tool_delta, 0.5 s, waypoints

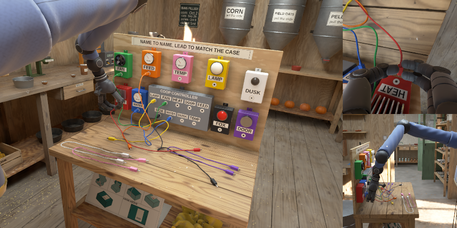R -273 457 1160, 32 94 16, -90 24 37, 4, tips 0 -13 159, 15 13 159, -15 15 160. Base. Camera 542, 3 37 93, 100 -8 0

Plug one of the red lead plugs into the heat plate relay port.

R500498502500500500496t500518487i500487492m500483491 B500500500
